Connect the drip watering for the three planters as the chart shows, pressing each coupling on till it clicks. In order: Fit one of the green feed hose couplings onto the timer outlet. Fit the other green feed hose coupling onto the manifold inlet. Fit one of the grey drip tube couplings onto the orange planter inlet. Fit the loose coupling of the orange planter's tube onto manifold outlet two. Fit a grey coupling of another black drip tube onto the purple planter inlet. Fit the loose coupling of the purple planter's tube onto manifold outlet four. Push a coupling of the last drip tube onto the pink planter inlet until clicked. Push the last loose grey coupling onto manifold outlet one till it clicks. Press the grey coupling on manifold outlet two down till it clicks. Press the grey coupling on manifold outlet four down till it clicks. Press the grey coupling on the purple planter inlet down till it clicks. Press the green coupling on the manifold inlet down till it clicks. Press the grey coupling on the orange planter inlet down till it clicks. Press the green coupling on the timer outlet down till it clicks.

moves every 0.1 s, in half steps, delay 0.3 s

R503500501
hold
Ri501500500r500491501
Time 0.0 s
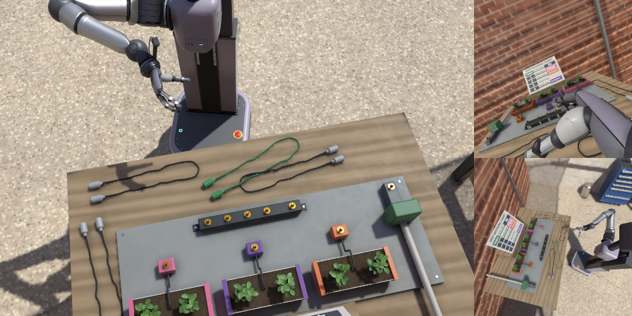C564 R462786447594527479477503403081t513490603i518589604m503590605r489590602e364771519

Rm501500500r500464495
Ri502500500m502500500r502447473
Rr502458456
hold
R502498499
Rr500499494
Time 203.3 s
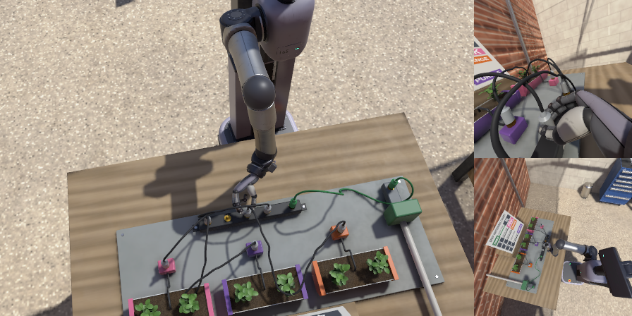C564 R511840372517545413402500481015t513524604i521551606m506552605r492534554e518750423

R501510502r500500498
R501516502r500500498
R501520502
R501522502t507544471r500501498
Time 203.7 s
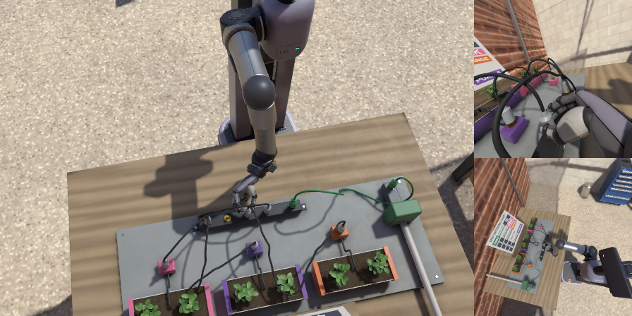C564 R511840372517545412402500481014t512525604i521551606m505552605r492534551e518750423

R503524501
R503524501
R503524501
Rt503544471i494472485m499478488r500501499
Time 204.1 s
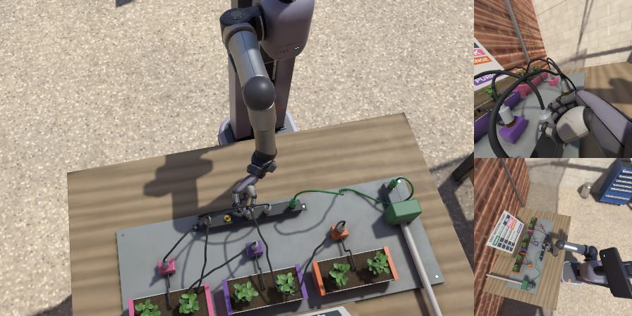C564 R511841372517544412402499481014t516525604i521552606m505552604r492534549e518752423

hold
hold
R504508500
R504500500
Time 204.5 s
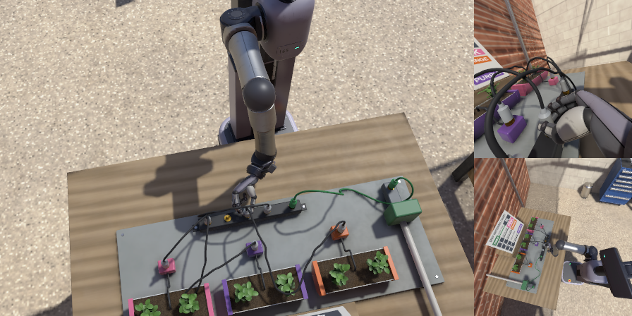C564 R511842372517544412402499481014t517525604i521552606m505551604r492535548e518753423

R504490500
R504484500
hold
R503486501
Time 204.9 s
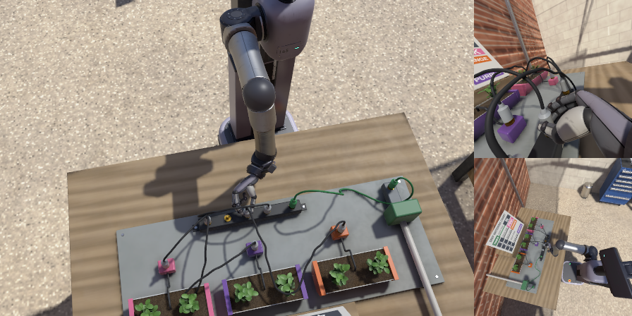C564 R511841372517544412402499481014t516525604i521552606m505551604r492536547e519753423

Rt507544470i494473486m499477486r500501499
hold
hold
R501496504
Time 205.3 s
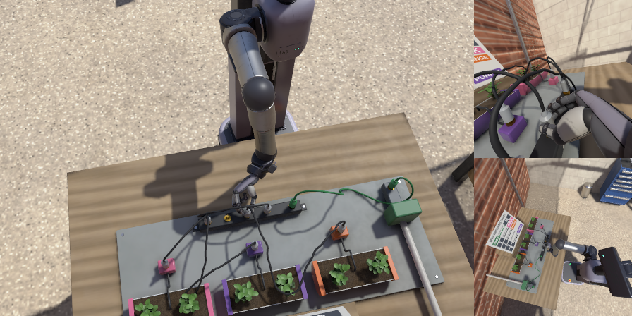C564 R511841372517546413402500481014t512525604i520551606m505552605r492536547e518750423

R501500504t508538480i496480491m500482490
Rt503514496i498493498m500493497
Rt500499500i501500500m501500500
Rt500498500i502501500m502502500
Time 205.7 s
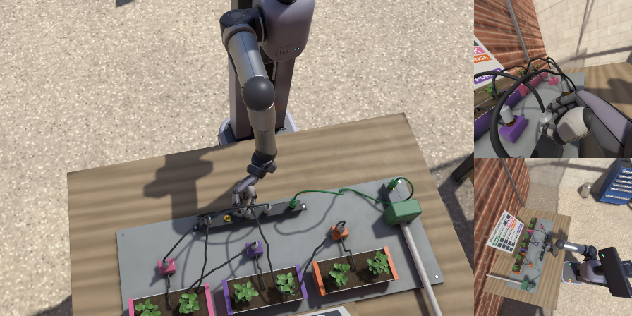C564 R511840372517546413402500481014t512525604i520551606m504552605r492537546e518750423

Rt500498500i502502500m501503500
Rt500497499i501503499m500504499
Rt500490500i501512499m501512500r500499504
Rt500493500i500510499m501510500
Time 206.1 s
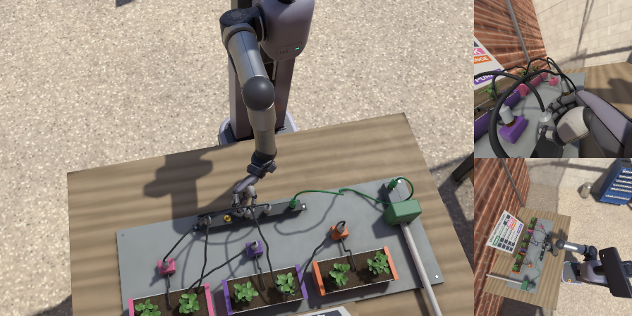C564 R511840372517545412402500481019t512522604i520554606m504554605r492537546e518751423

Rm501505500r500499504
Ri499501500r500499504
R501498504t501497500i499503500m500503500r500499504
R499496513t501488500i500512500m500512500r500499504
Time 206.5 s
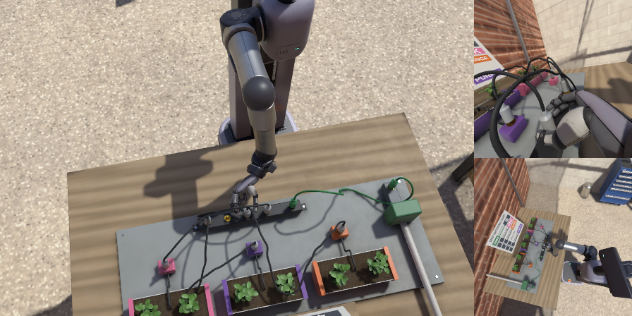C564 R511841372517545413402500481037t512515604i521564605m505564605r492536550e518751423

R497492525t500486500i500514500m500514500
R494488545e506486504
R489484560t500495500e508484505
R481482567
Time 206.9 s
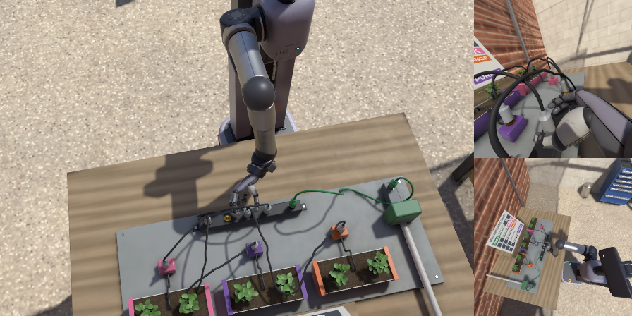C564 R511841373517545413402500481051t513508604i520572605m505571605r492534555e518751423

R470482567
R450484553
R428486536
R401488516
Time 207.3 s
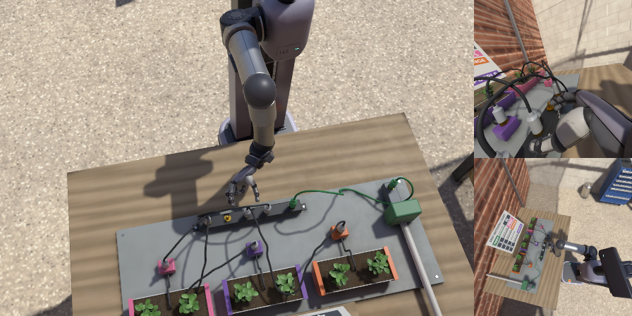C564 R509839381517545413402500481066t513500604i520578605m505578605r492534555e519748424

R383492502
R377494491
R380496483
R401498476
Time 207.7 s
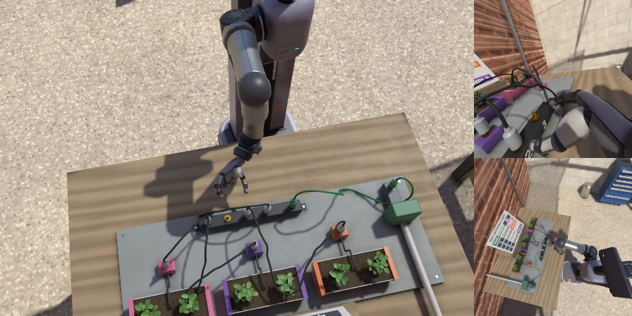C564 R498837386517545413402500480066t513500604i520578605m505578605r492534555e515747423

R428500468e465504498
R458504458e482508498
R483506449e495510498
R502508444e501512497
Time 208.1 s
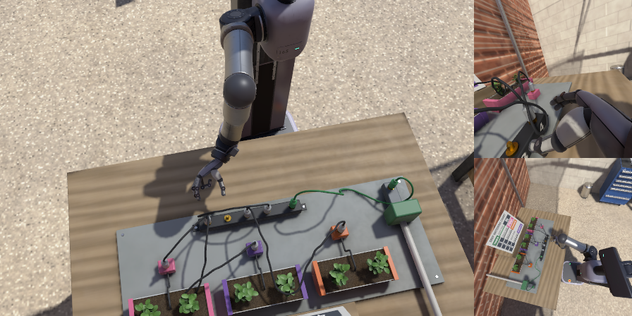C564 R480836384517545413402500480066t513500604i520578605m505578605r492534555e505746422

R510510441e507514497
R512510442e507514497
R514508446e507514497
R511506455e507512497
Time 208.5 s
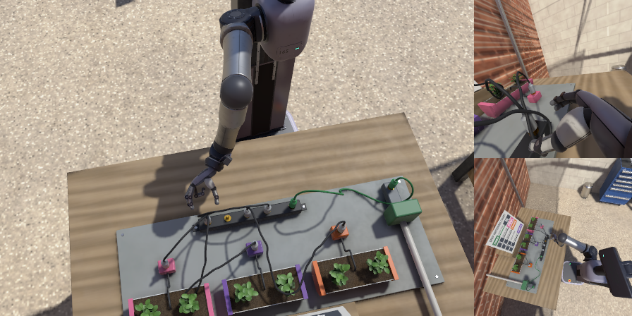C564 R477838376517545412402500481066t513500604i520578605m505578605r492534555e503747422

R509504469
R506502483
R503500492
hold
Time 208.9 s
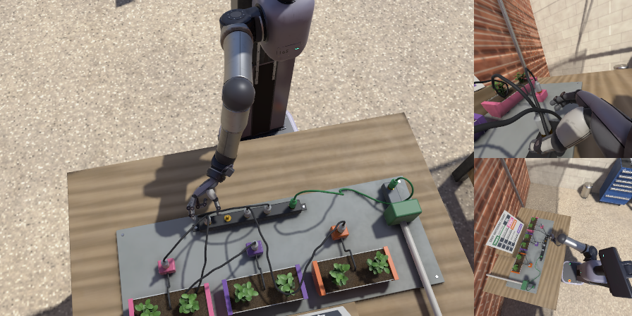C564 R479839368517545413402500481066t513500604i520578605m505578605r492534555e505749422

hold
hold
Rt500505500i500496500m500495500
R502498499t500506500i500495500
Rt500506500i500495500m500495500
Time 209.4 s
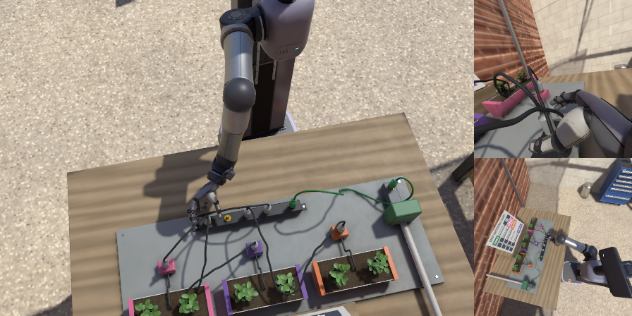C564 R479840366517545413402500481066t513500604i520578605m505578605r492534555e505750422

Rt500505500i500495500m500495500
Rt500505500i500495500m500495500
Rt500505500i500495500m500495500
Rt500505500i500495500m500495500
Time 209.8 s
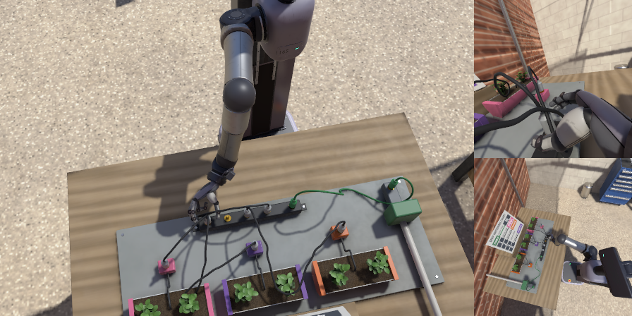C564 R479840366517545413402500481055t513506604i520573605m505573605r492534555e505750422

Rt500505500i500495500m500495500
Rt500504500i500495500m500495500
Rt500504500i500495500m500495500
Rt500504500i500495500m500495500
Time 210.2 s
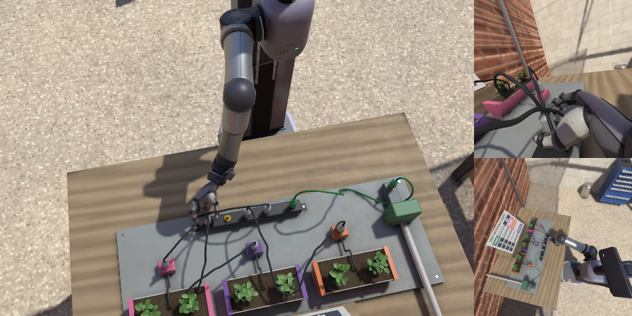C564 R479840366517545413402500481043t513512604i520567605m505567605r492534555e505750422

Rt500504500i500495500m500495500
Rt500504500i500495500m500495500
Rt500504500i500495500m500495500
Rt500504500i500495500m500495500
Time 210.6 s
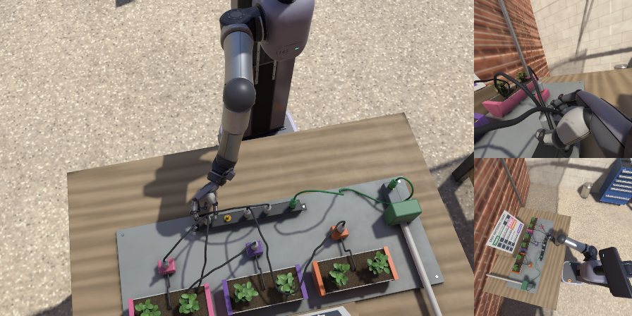C564 R479840366517545413402500481032t513516604i520561605m505561605r492534555e505750422

Rt500504500i500495500m500495500
Rt500504500i500495500m500495500
Rt500505500i500499500m500501500
Rt500510498i499494498m500495498
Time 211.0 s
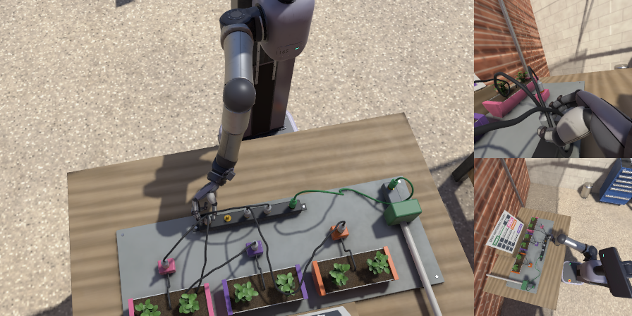C564 R479840366517545413402500481021t513521604i520555605m505555605r492534555e505750422

Rt503529488i497484494m499485493r500500498
Rt506543475i496476489m499477488
Rt507545470i496474487m499475486r500500497
R501504502i496474487
R501508502t507545470i496473487r500500498
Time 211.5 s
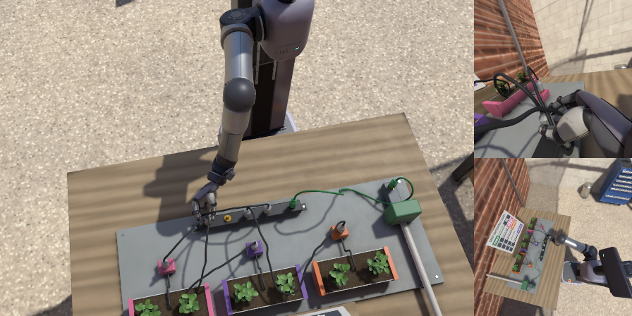C564 R479840366517545413402500481015t513525604i519552605m505553605r492534554e505750422

R500514500t508545469m500475485r500500498
R502518499i495472486m499474485r500500498
R502522499
R504522500t505546468i495470485r500500498
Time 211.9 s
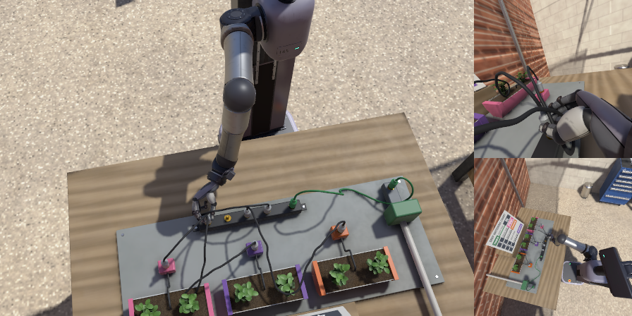C564 R479840366517545412402500481014t513526604i520553606m504552605r492534552e505751421

R504524499
R504524499
R506524498m497474485r500501498
hold
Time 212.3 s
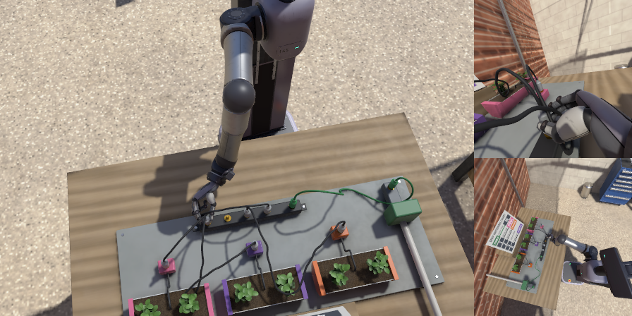C564 R479841366517544412402499481014t518526604i521553606m506551605r492534549e505752421

hold
hold
hold
hold
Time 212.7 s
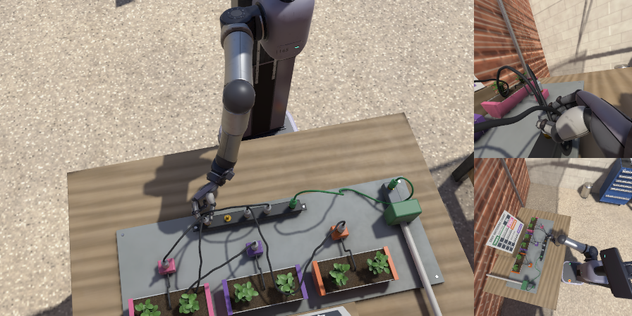C564 R478841366517543411402499481013t521526604i521554606m506550605r492535547e505754421

hold
R509520496
R511518496
R514520497
R516520496
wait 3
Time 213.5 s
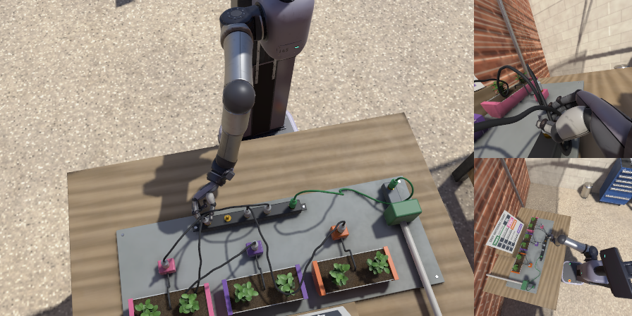C564 R478841366516543411402499481013t521527604i521554607m506551605r492535547e505754421

R513512495
R511504496
R509496496
R507490497
R507490497
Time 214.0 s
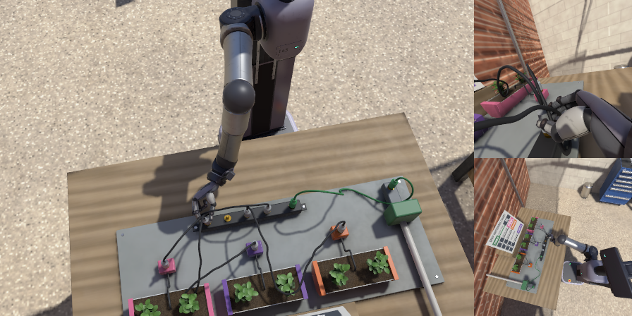C564 R479841366516544412402499481013t521527604i521554607m506551605r492535547e505754421

hold
hold
hold
hold
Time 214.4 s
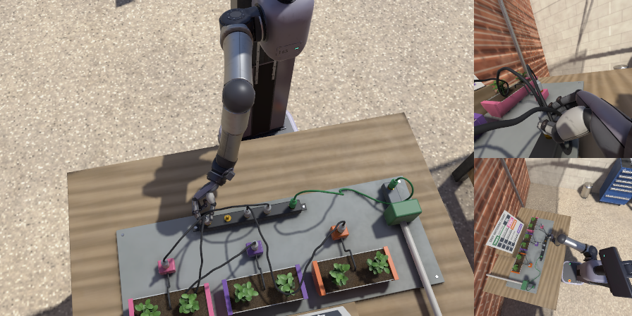C564 R479840366517545412402499481013t517527604i521554607m506551606r492535547e505751421

R504498500
R503498501t504546469i494471486r500501500
Rt502537480i496477490m498481490r500500502
R503498501t498512496i498494497m499497497r500499504
Rt496494500i500507499m500509499r500498507
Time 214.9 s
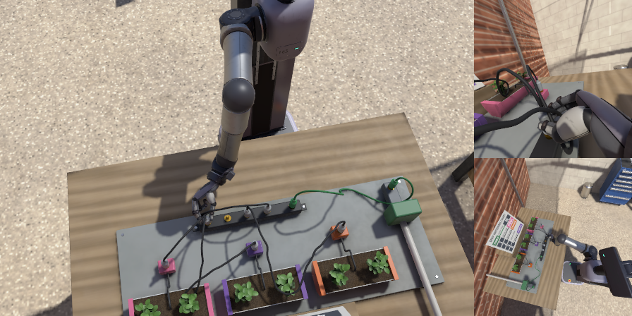C564 R479840366517546413402500481014t517526604i520554607m506552606r492535547e505751421

Rt496491500i500509499m499510500
Rt497490500i500508499m499510500r500500504
Rt498494500i499504500m499504500
Rt500498500i500501500r500500501
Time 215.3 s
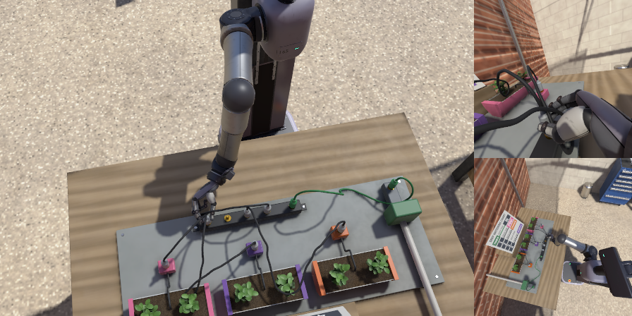C564 R479840366517545413402500481018t515525604i520555606m506554605r492534551e505751421

R501498502t500501500i500499500m500499500
R502496499
R503494497
R505494496
hold
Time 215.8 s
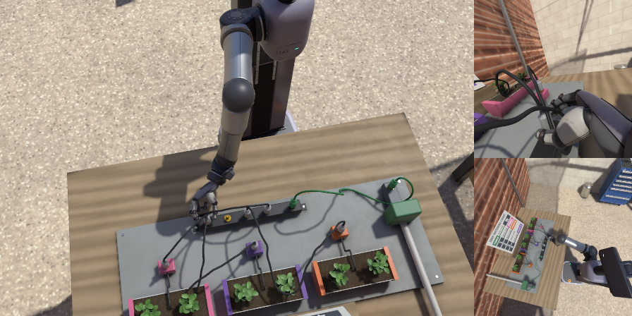C564 R479840366517545413402500481033t512517604i520562605m505562605r492534555e505751421

hold
hold
hold
Rt500505500i500496500m500495500
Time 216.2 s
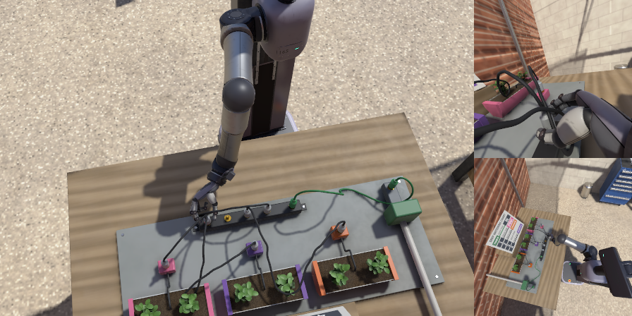C564 R479839365517545413402500481032t512517604i520562605m505562605r492534555e505750422

R501498502
Ri500496500m500495500
Rt500504500i500496500m500495500
Rt500504500i500496500m500495500
Rt500504500i500496500m500495500
Rt500499500i500495500m500501500
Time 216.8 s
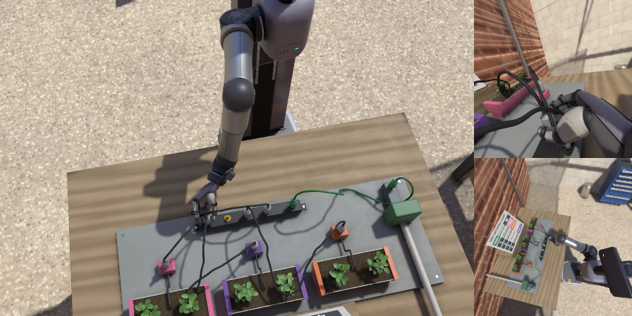C564 R479839365517545413402500481023t513521604i520558605m505557605r492534555e505750422

Rt502518494i499492497m500491496r500500499
Rt504536482i497484493m499483491r500500497
Rt508547469i496476488m498475486
hold
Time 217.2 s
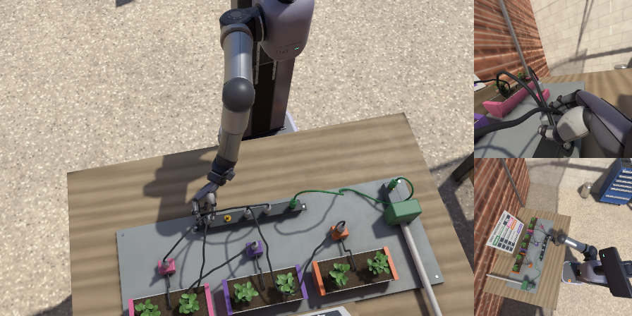C564 R479839365517545413402500481019t513523605i520554606m505555606r492534555e505750422

Rr500500498
Rt505539476i497480491m498479489r500500498
Rt504533483i498483494m498482492r500500498
Rr500500498
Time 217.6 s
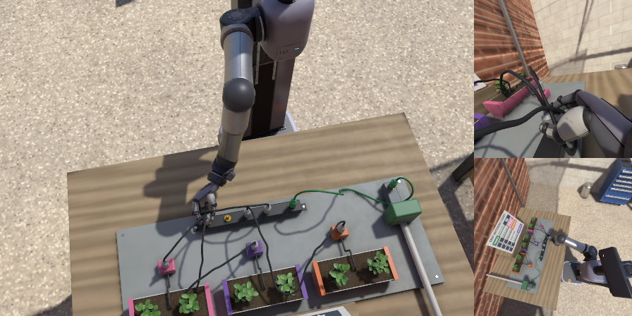C564 R479840365517545413402500481014t514527604i520553605m506553605r492534553e505750422

Rt504536479i499480492m499480490r500500498
Rt503534482i497481492m500480490r500501498
Rr500501498
Ri495482493
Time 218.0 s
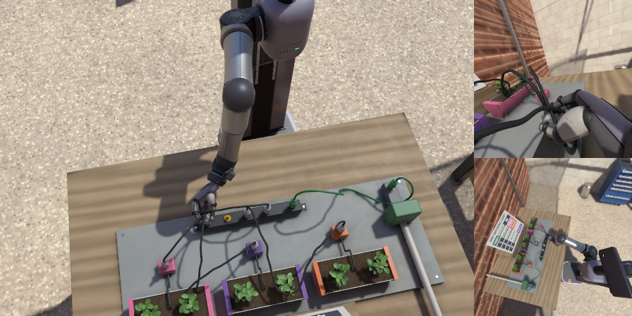C564 R479840365517545413402500481014t514527604i520553605m504554605r492534550e505750422

R501496504
Rt504538478i494481492m502478489r500501499
Rt506542474i494478490m502476488
Rt507544469i495475487m501474485
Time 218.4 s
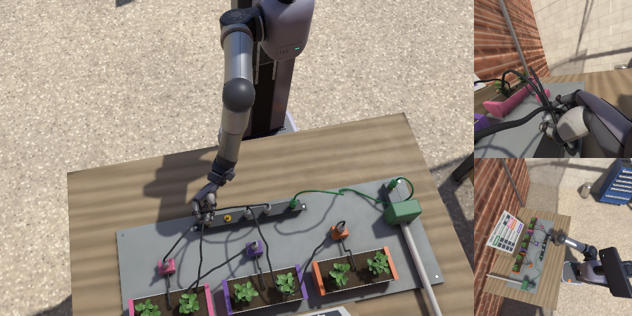C564 R479839365517545413402500481013t514527604i523551605m502553605r492535548e505750422

Rr500501500
R501496504t504540475i495479490m499477487
Rt503534482i496483493m499480490r500501499
hold
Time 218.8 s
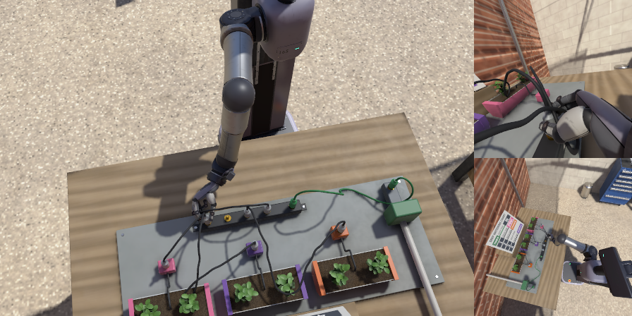C564 R479839365517545413402500481012t515528604i521552605m504553606r492536547e505750422

hold
hold
R503498501505500509500
R504498500510500515500
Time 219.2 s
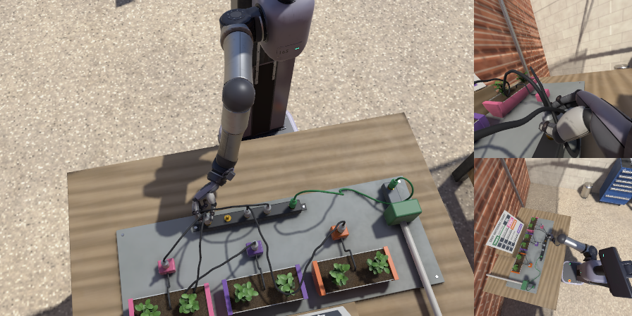C564 R479839366517545413402500481013t514527604i521551605m506553606r492537546e505750422

R506502500514500525500
R507506497515500528500
R506508500511500524500
Rt504539477i496480491m498478488r500499501
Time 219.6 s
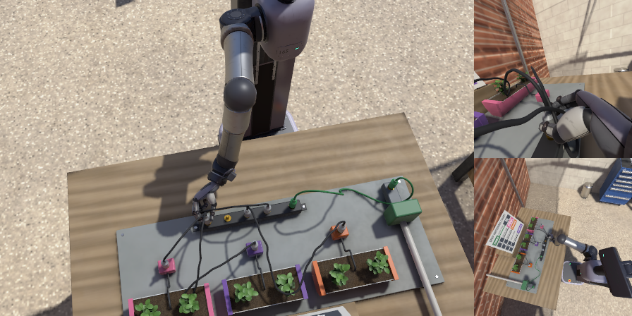C564 R479839365515548414402496480013t514527604i520551605m506553606r492537546e506750422

R503506501t505542473i495477489m497476486
Rt505545469i495475488m498474485
hold
R503504501502500499500m498474485
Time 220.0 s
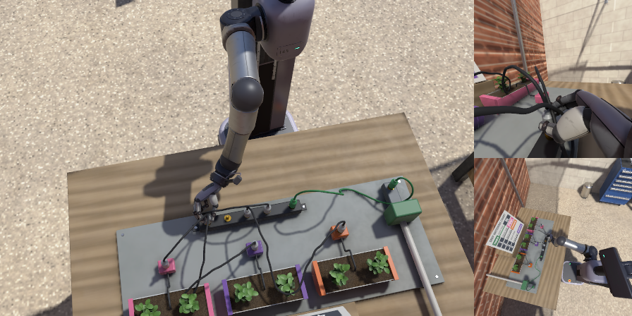C564 R480840365509554416403486480012t516527604i521551605m505553606r492536546e510751422

Ri495474487
hold
R503506503
R503508503501500502500
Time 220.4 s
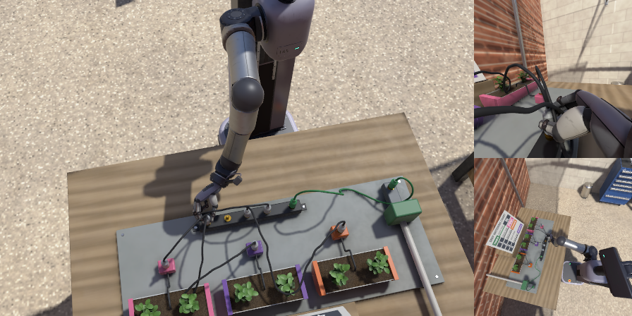C564 R480840365509555417403485480011t517529604i520552605m505553605r492536547e510751422

R504512500500500506500
R504516500
R504518500503500507500
R504520499
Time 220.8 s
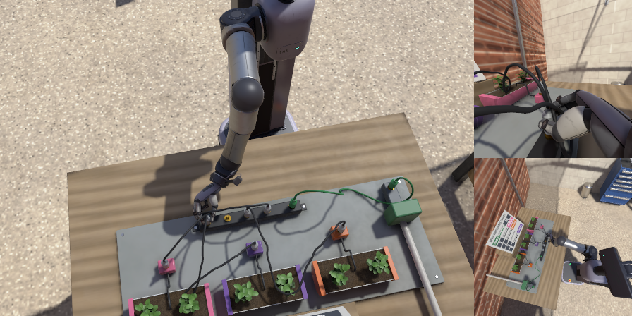C564 R480840365509555417403485480011t517529604i521552605m505553605r492536547e510751422

R504520499504498505500
hold
R504518500
hold
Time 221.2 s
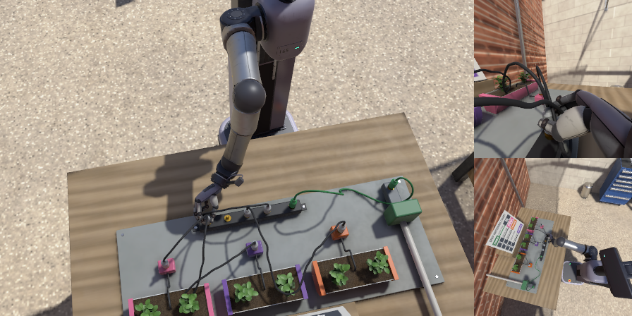C564 R480841365507555417404481480010t519530604i521552605m505552605r492536547e512753422

hold
R503514503
hold
R503512503
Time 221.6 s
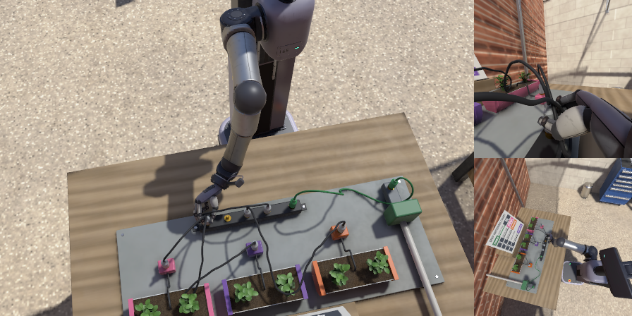C564 R480841364506555417404480479007t521532603i521552605m505552605r492536547e512754421

R503508503
R504502505
R504496505
R504492505
R504492505
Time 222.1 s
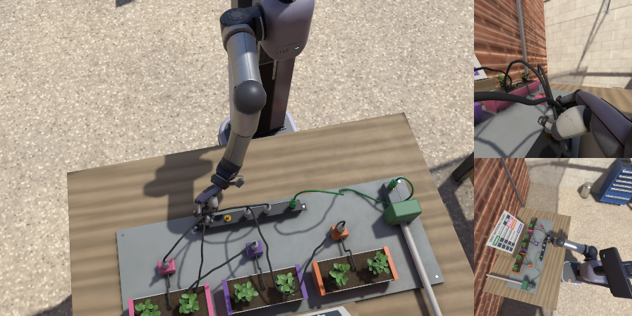C564 R480841364506555417404480479007t522532603i521551605m505552605r492536547e512754421

hold
R505494502
hold
hold
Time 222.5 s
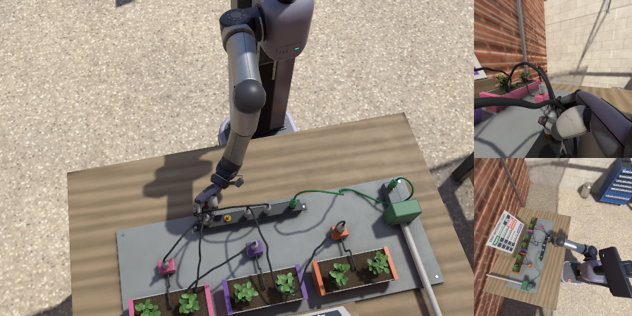C564 R480841364507556418404480479005t521533603i521549605m505552605r492536547e512752422

Rt501534474i496481490m499474485
hold
hold
Rt501533474i496479489m499474483
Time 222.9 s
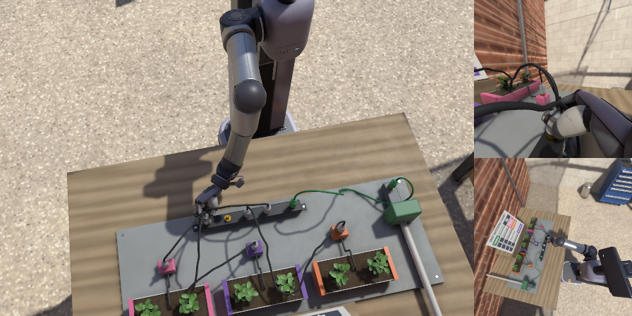C564 R480840364507556418404480479000t520539600i520545603m505551605r492536547e512752422

R502500512
hold
hold
R501498504
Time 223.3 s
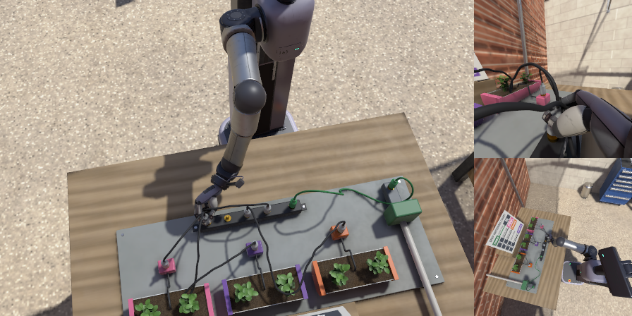C564 R480840363507556417404480479000t520541600i519546604m505549606r492536547e512752422

R501494497t501532476m498476484
Rt499521487i497487493m499484490r500500502
Rt495495501i500504500m500503498r500498505
R501496504t494475504i501516501m500517500r500499506
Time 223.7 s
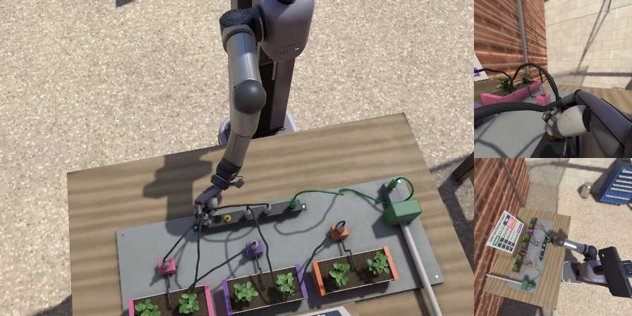C564 R480840363507556417404480479000t519541600i520546604m505548605r492536547e512752422

Rt494474504i502518501m500519500r500499505
Rt496476503i501515501m499516501r500499505
Rt498490501i500506500m499506500r500499503
Ri500501500m499500500
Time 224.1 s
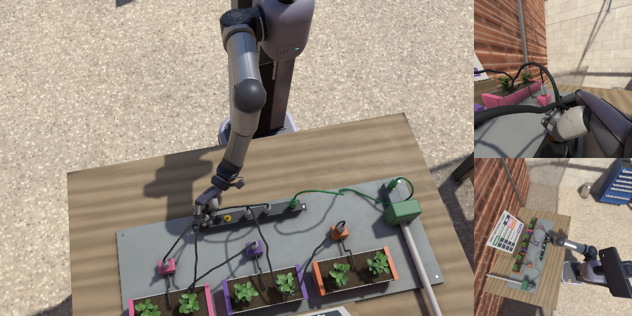C564 R480840363507556418404481479015t515528603i519556605m506556605r492534552e512751422

Rt500501500i500499500m500498500
hold
R501496504499500498500
R499496509493500488500
R497494514489500476500
